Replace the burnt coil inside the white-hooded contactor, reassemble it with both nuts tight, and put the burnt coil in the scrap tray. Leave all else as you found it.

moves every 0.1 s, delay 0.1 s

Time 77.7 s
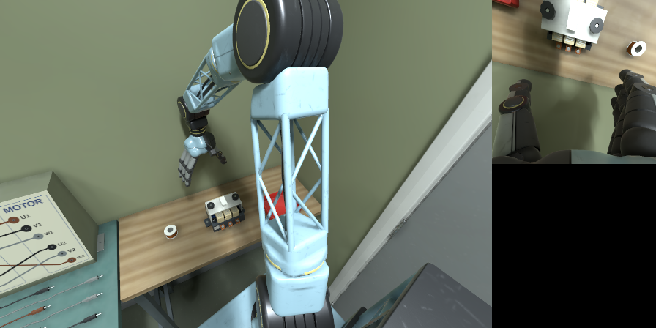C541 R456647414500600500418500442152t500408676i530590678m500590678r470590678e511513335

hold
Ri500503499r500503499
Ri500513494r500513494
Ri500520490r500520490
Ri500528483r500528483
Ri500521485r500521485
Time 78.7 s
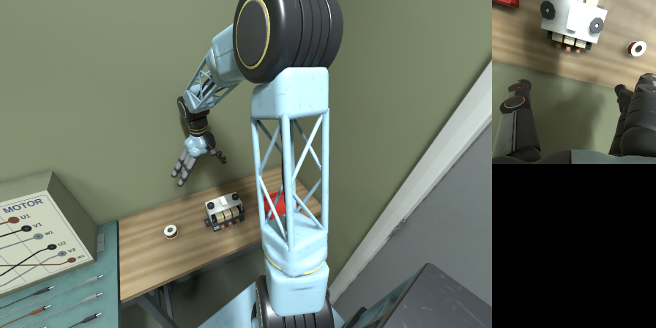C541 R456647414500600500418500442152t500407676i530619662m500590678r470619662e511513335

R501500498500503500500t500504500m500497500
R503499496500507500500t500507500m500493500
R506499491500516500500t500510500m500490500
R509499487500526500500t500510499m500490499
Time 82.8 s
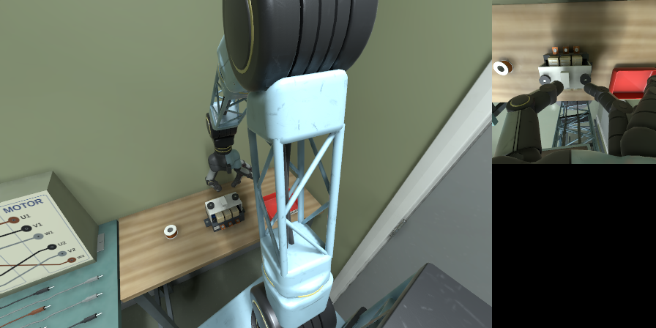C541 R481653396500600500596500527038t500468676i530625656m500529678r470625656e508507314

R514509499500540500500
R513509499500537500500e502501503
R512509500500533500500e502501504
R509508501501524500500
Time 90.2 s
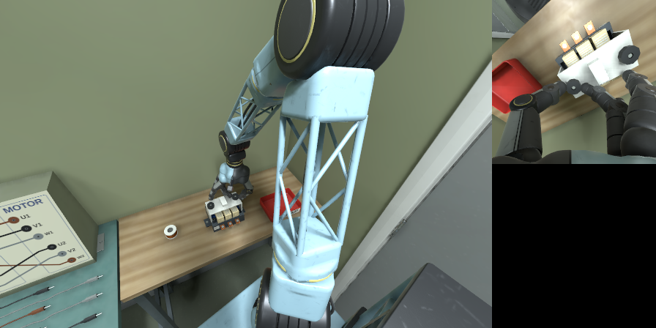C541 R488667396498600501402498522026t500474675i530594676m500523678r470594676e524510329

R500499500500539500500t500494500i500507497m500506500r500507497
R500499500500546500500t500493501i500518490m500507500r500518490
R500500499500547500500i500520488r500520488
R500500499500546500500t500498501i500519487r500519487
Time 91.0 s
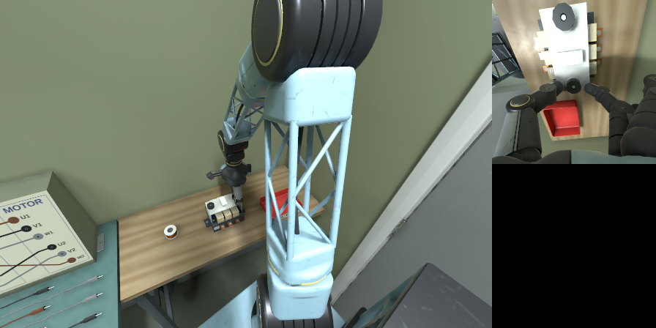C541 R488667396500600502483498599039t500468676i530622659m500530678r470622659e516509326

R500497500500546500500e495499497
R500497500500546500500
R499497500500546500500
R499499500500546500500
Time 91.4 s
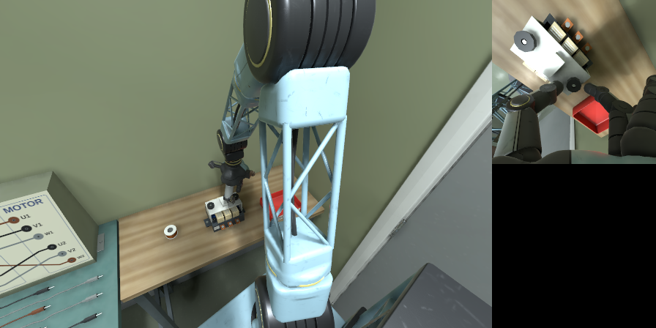C541 R488666396501600501546498589038t500468676i530624657m500529678r470624657e513509324

R499500501500546500500
R500500500500545500500
R500499500500545500500
R500500500501546500500
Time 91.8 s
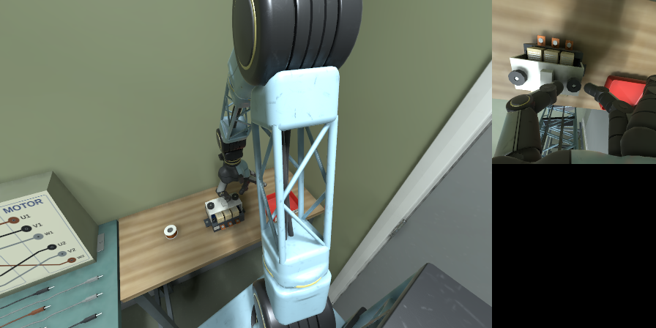C541 R488666396502600500590498544038t500468676i530624657m500529678r470624657e510509323

R500500500501547500500
R500501500500548500500
R500501500500548500500
R500503501500548501500e495502502
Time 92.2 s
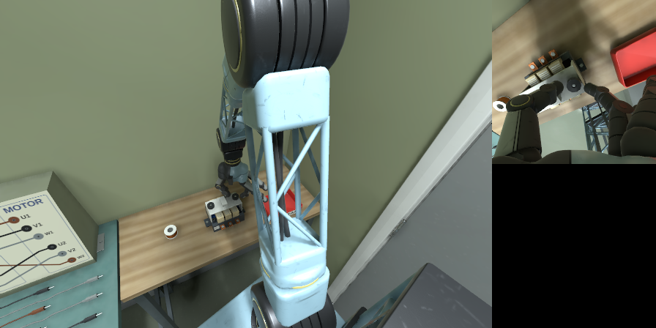C541 R488666396502600500598498479038t500468676i530624657m500529678r470624657e507509323

R500503500500543500500
R501502500500537500500
R500502500500527500500
R500502500500518500500
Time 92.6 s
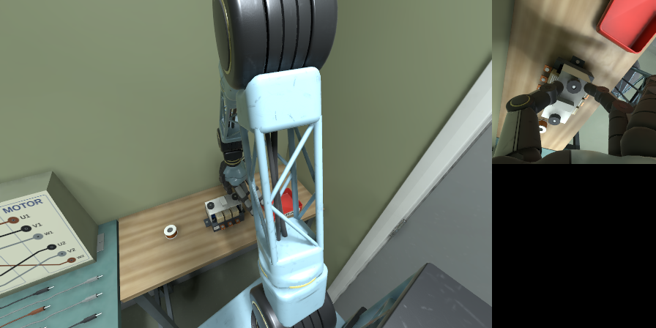C541 R488667396502600499570498429038t500468676i530624657m500529678r470624657e504510323

R500502500500509500500
hold
hold
hold
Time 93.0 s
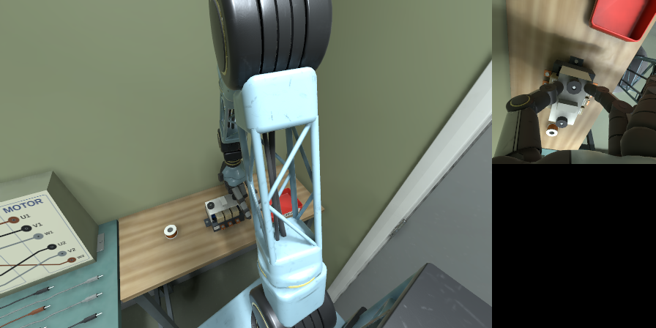C541 R488667396501600499562498421038t500468676i530624657m500529678r470624657e503510324

Rt500502500m500497500
R501500500500499500500t500505500m500495500
Rm500495500
R501500500500499501500t500505500m500495500
Rt500505500m500495500
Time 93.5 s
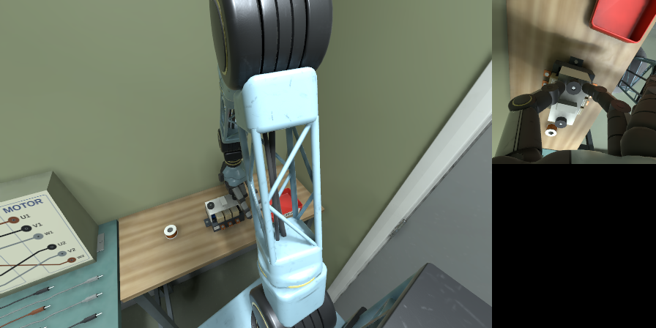C541 R488667396501600499562498422029t500472676i530624657m500525678r470624657e503510324

R500500499500497500500t500501500m500499500
R499500500500486499500t500510497i500497502m500485495r500497502
R500500500500473500500t500522491i500493506m500468484r500493506
R500500500500461500500t500529486i500493506m500457476r500493506
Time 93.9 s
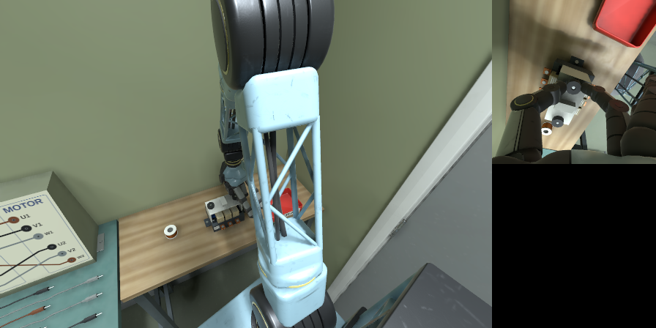C541 R488667396502600499572498430023t500475676i530622659m500521678r470622659e503510324

R500499500500455500500t500525489i500492506m500462480r500492506
R500499499500452500500t500525489i500492506r500492506
R500499499500452500500i500492506r500492506
R500499499501452500500i500492505r500492505
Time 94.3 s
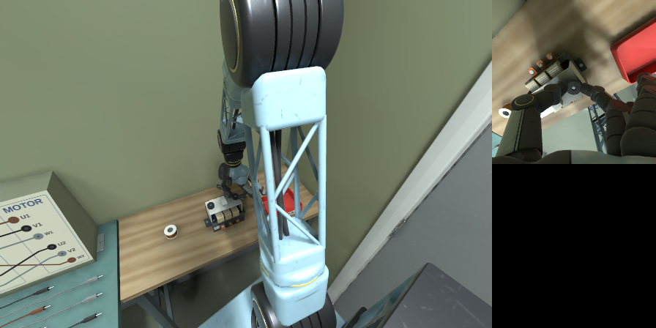C541 R488667396502600499599498485021t500476675i530613666m500520677r470613666e506510324

R500499499501452500500i500492505r500492505
R500498499500452500500i500492505m500462481r500492505e512499501
R500499499500453500500i500492505r500492505
R501499499500454500500
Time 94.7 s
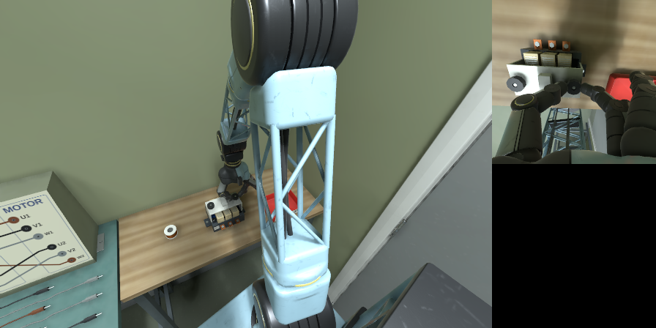C541 R488667396502600501587498550021t500476675i530604672m500521677r470604672e509509324

R500499499500455500500
R501499499500454500500
R501499499500454500500t500523490m500463482r500500499
R501499499500454500500
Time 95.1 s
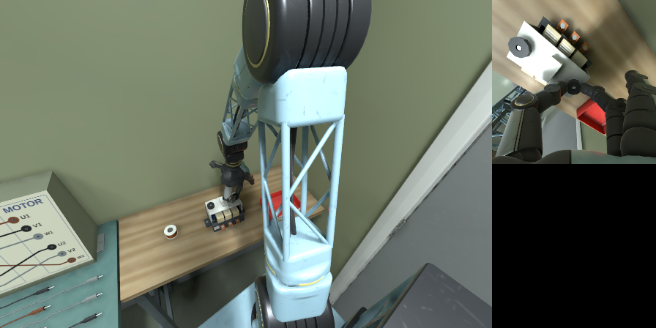C541 R488667396500600502539498592021t500476675i530599675m500521677r470599675e513509325

R500499499500454500500i500500499m500464482r500499500
R501499499500454500500r500496502
R501499499500454500500t500523491i500499500r500496502
R501499499500454499500i500496501
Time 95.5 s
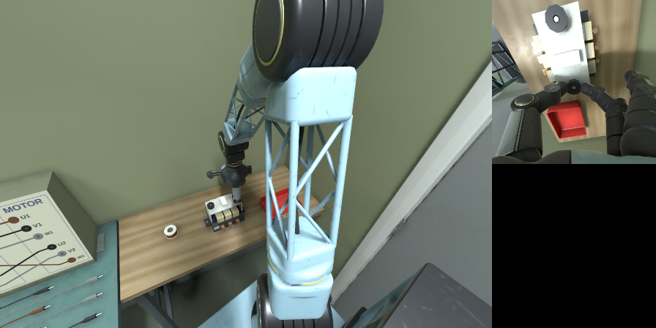C541 R488667396499600502476498597021t500477675i530598675m500521677r470597676e517509326

R501499499500454499500e513501504
R501499500500454500500t500522491m500465483
R501499500500453500500t500521491
R500499499500456500500m500466484
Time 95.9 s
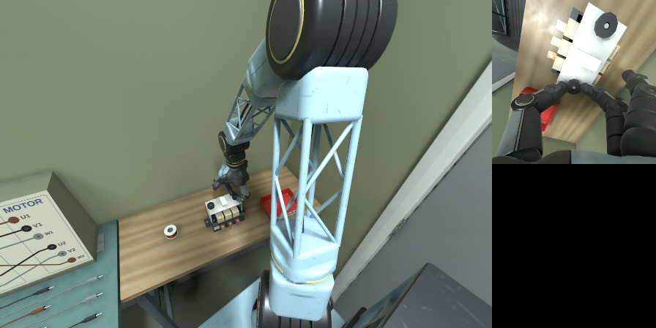C541 R488667396498600501423498563021t500477675i530594676m500521677r470595676e521510327

R501499499500462500500
R501499500500473500500
R500499500500483500500
R500499500500491500500t500520492m500467485
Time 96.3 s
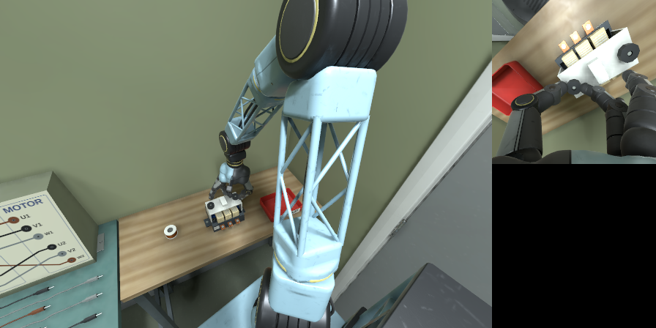C541 R488667396498600501402498521021t500477675i530594676m500521678r470595676e525510329

hold
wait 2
Rm500468485
Rt500519492
R501498499
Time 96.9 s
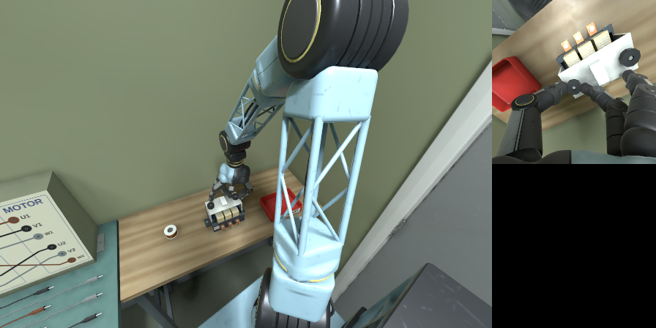C541 R488667396498600501401498516021t500477675i530594676m500521678r470595676e526511329

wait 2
Rt500513495m500478491
R500498500500501499500t500503499m500495498
Rt500499500m500501500
R500499500500502500500
R501498500500505500500t500499500
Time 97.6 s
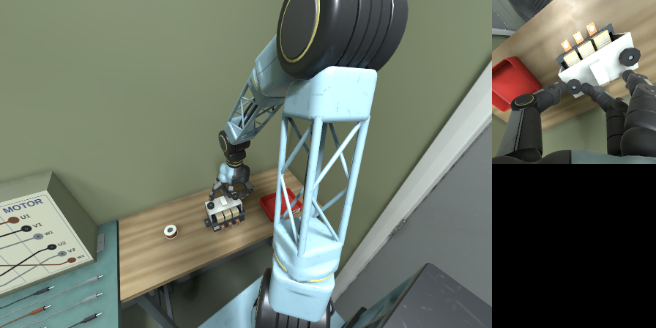C541 R488667396498600501401498517024t500475675i530594676m500523678r470595676e525510329

R501498500500512500500m500500499
R500498499500525500500t500496500i500504498m500503500r500504498
R500499499499538500500t500495500i500514493m500506500r500514492
R500500500499545500500t500495500i500517491m500506500r500519489
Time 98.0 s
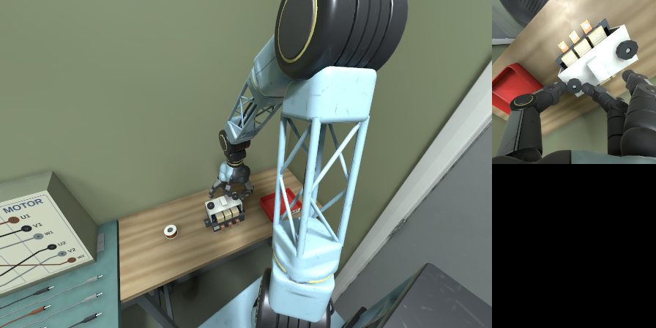C541 R488666396498600501406498534028t500474675i530595676m500525678r470595676e524510328

R499500500500547500500i500520488m500503500r500519488
R499500500500547500500i500514491r500516489
R500499499500547500500t500499500i500511492r500511492
R500500500500547500500i500507494r500506495
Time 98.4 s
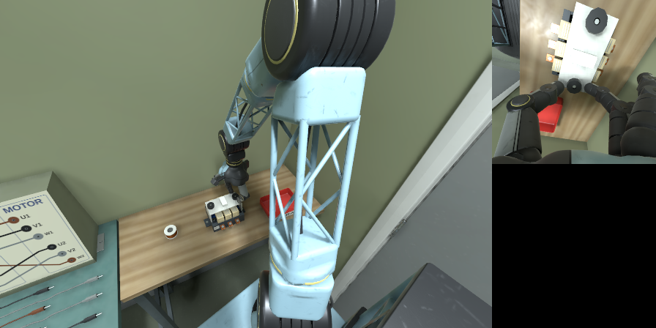C541 R488666396499600501445498583037t500469675i530617664m500530678r470618663e519509326

R500499500500546500500i500505496r500502498
R500498500500546500500i500503497r500502498e495499497
R500497500500546500500r500503497
R500497500500547500500r500504496
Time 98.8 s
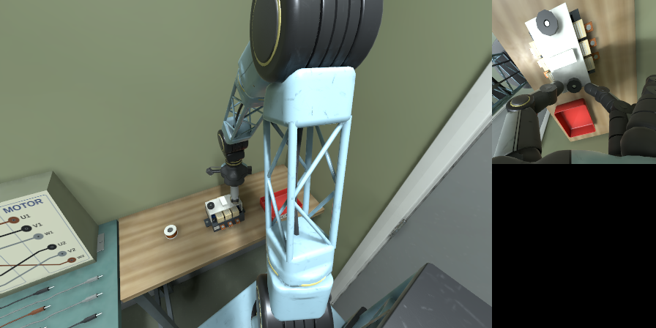C541 R488666396500600502507498600038t500469675i530625657m500530678r470622660e516509325

R499498500500547501500i500505496
R499499500500547500500i500505496
R500500500500546500500r500503497
R500500500500546500500
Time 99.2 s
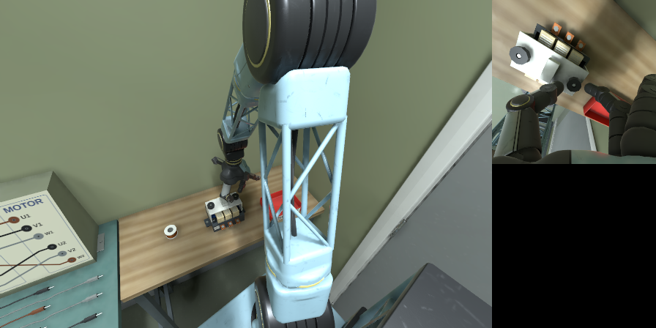C541 R488665396501600501567499575038t500469675i530623659m500530678r470622660e513509323

R500500500500546500500
R500499500500547500500
R500500500500547500500r500503497
R500501500500547500500
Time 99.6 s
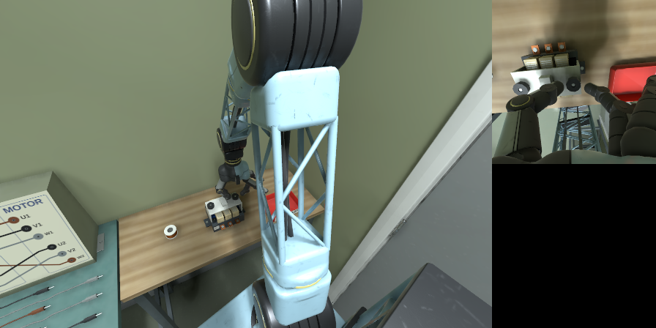C541 R488665395502600500598498519038t500469675i530625657m500530678r470621660e509509323

R500502500500548500500
R500502501500545500500r500503497e496501502
R500502500500540500500
R501502500500531500500r500503497
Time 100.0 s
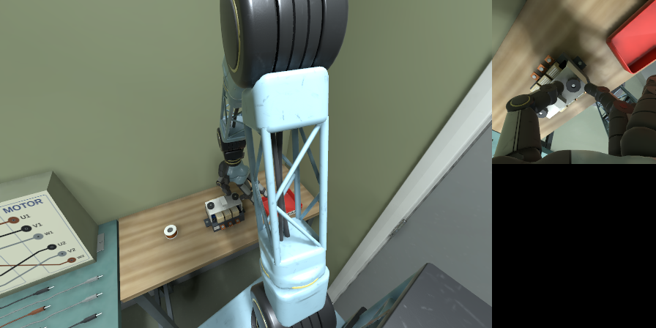C541 R488666395502600499589498455038t500469675i530625657m500530678r470620662e506509323

R500503500500520500500r500503497
R499502500500511500500r500503497
Rr500503497
hold
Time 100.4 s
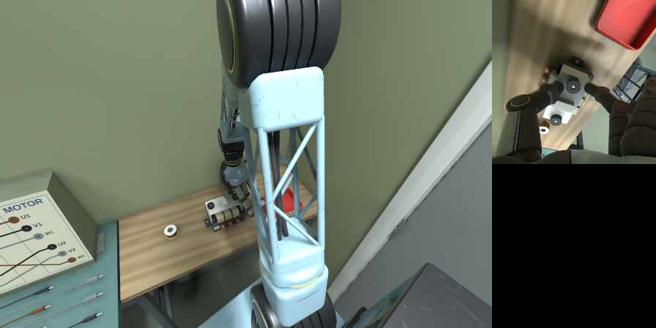C541 R488667396501600499570498429038t500469675i530625657m500530678r470617663e505510324

R500500500
hold
Rr500506495
hold
Rt500502500m500497500r500509492
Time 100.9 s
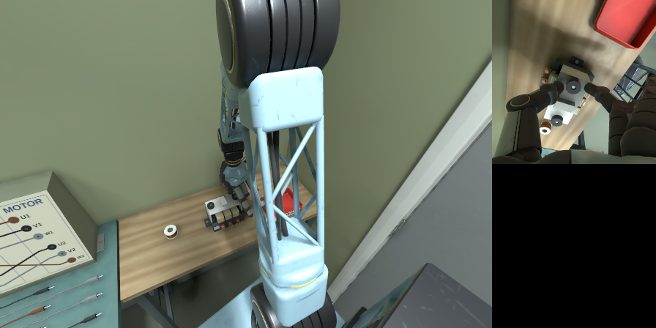C541 R488667396501600499570498428038t500469675i530625657m500530678r470617664e505510324

R500501500t500504500m500495500
R500501500500499501500m500495500
Rt500504500m500495500
R500500500500499500500t500504500m500495500
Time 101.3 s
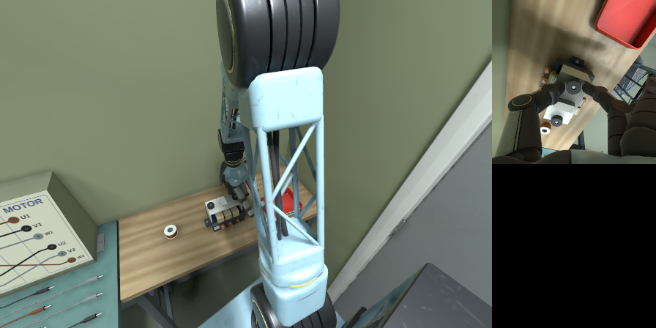C541 R488667396501600499570499429030t500472675i530625657m500525678r470620661e505510324

R500500500t500504500m500496500
R500500500500493500500t500511496i500498502m500482493r500503498
R501500500500481500500t500525489i500495505m500461480r500499501
R500500500500468500500t500534483i500492506m500450469r500495504
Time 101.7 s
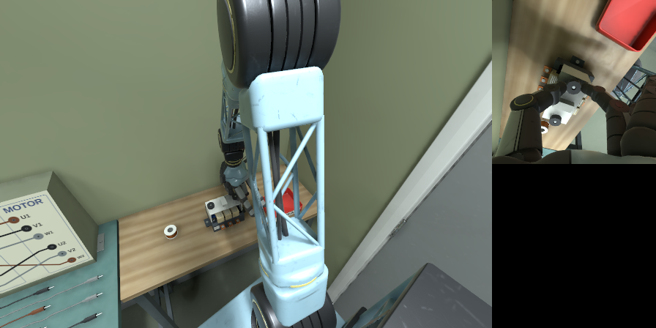C541 R488667396501600499575499433024t500475675i530624658m500522678r470622660e505510324

R500499500500459500500t500532484i500492507m500454472r500492506
R500499500501454500500t500532485i500492506m500453472r500492506
R500499500501452500500t500531486i500492506m500454474r500492506
R500499500500452500500i500492505m500455474r500492505
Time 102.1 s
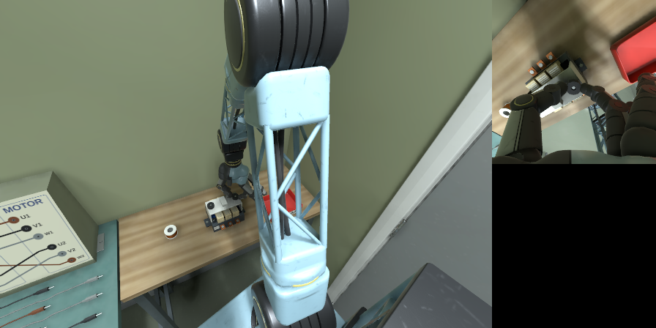C541 R488667396501600500599499485021t500476675i530614666m500521677r470613666e507510324

R500499500500452500500t500530486i500492505r500492505
R500499499500452500500t500529487i500492505m500456475
R500499499501452500500i500492505m500457476r500494503
R500499499500453500500
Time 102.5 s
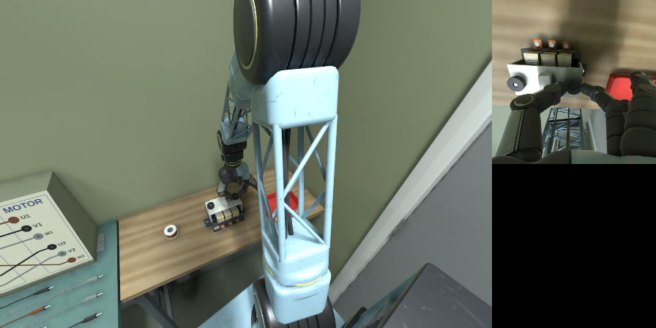C541 R488667396501600501587498550021t500476675i530604672m500521677r470605672e510509325

R501499499500454500500r500495503e512500502
R501499500500454500500t500528488r500495503
R501499499500454500500
R501499499500454500500r500498501
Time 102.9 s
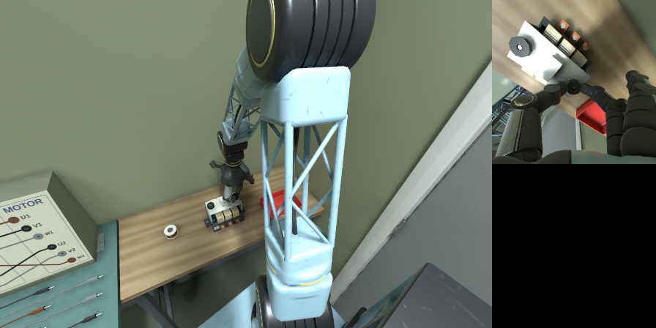C541 R488667396500600502539498592021t500476675i530600675m500521677r470599675e514509325

R501499499500454500500m500458477
R501499499500454500500t500527488
R501499499500454500500
R501499500500454500500t500526488
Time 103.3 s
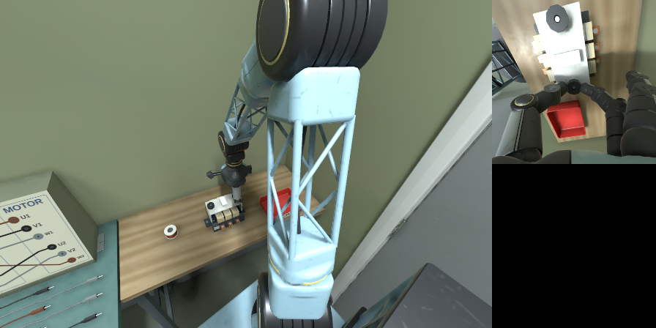C541 R488667396499600502475498597021t500476675i530600675m500521677r470598676e518509326

R501499500500454500500m500459478
R501499499500453500500e513502504
R501499499500453499500
R501499500500457500500
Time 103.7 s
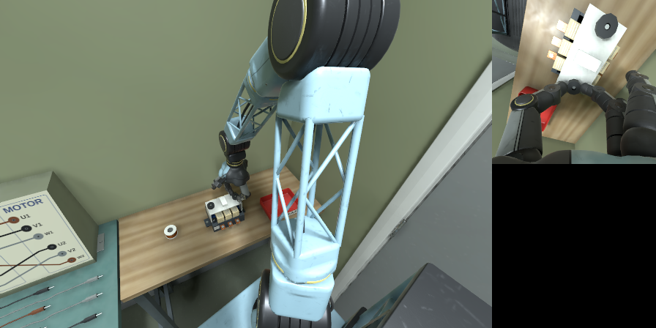C541 R488667396498600501422498562021t500477675i530600675m500521677r470598676e522510327

R500499500500463500500
R501499500500474500500
R500499499500484500500
R500499499500492500500
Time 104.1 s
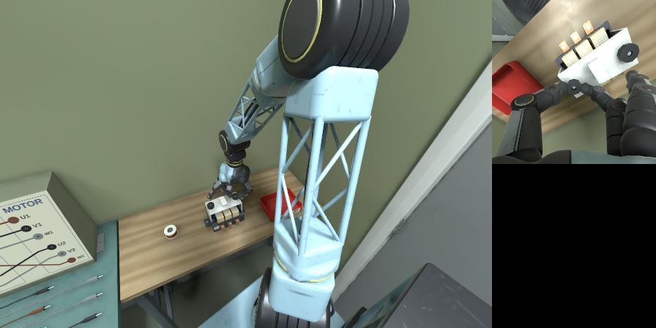C541 R488667396498600500402498521021t500477675i530600675m500521677r470598676e526511329

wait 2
Rt500522491m500464482
R501499500500501500500t500509497m500484494
Rt500499500m500499500
R500500500500502500500m500501500
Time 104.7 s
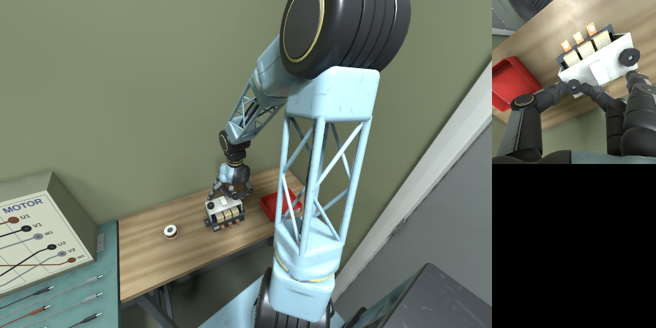C541 R488667396498600500401498516022t500476675i530600675m500522678r470598676e526511329

R500499500500506500500t500499500
R500499500500513500500
R500499499500526500500t500498500m500501500
R500499499500539500500t500494500i500506497m500505500r500506497
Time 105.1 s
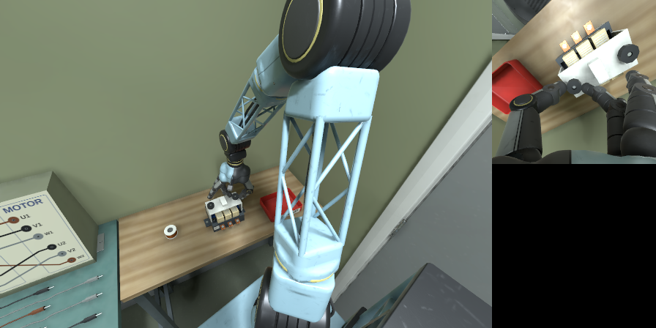C541 R488667396498600500403498525026t500475675i530600675m500524678r470598676e526510329

R500499500500546500500t500493500i500514491m500506499r500515491
R500500500499548500500t500496501m500505500r500516490e491499497
R500501500499547500500i500511492m500502500r500514490
R500500500500547500500i500512491r500513490
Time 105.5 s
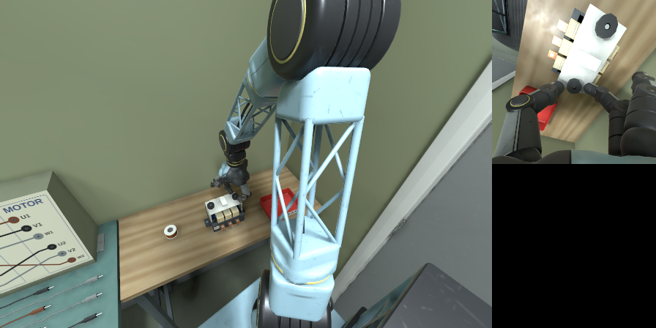C541 R488666396498600501433498574037t500469675i530611668m500529678r470610669e521510327

R499499500500546500500i500511491r500510492
R500498499500546500500r500507494
R501498500500545500500
R500497500500545500500i500504497r500502498
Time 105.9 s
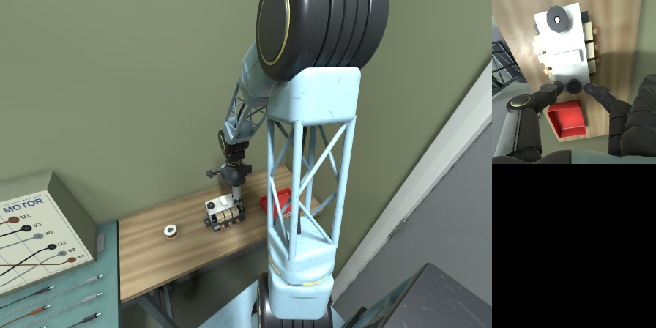C541 R488666396500600502492498600038t500469676i530622660m500530678r470623659e517509325

R499497500500545500500
R499498500499546500500i500502498
R500499500500546500500i500501499
R500500500500545500500e496500500
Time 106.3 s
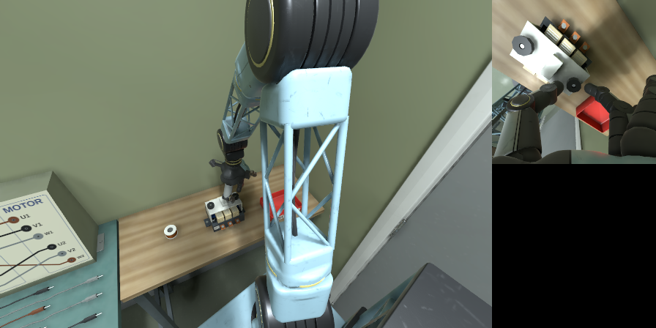C541 R488665396501600501553498585038t500469676i530625657m500530678r470624657e513509324

R500500500500545500500
R500500500500546501500
R499500500500546500500
R499500500500547500500
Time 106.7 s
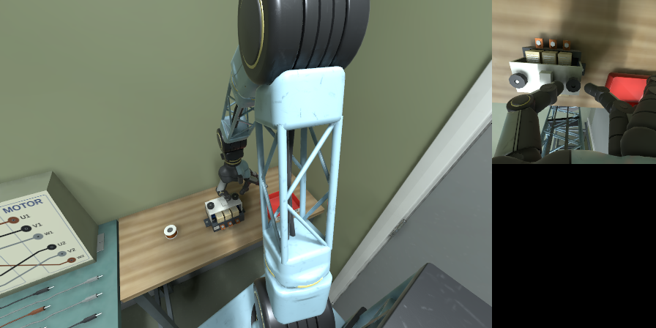C541 R488665396501600501593499536038t500469676i530625657m500530678r470624657e511509323

R500501501500547500500
R501502500500548500500
R500502500500543500500
R500502500500537500500
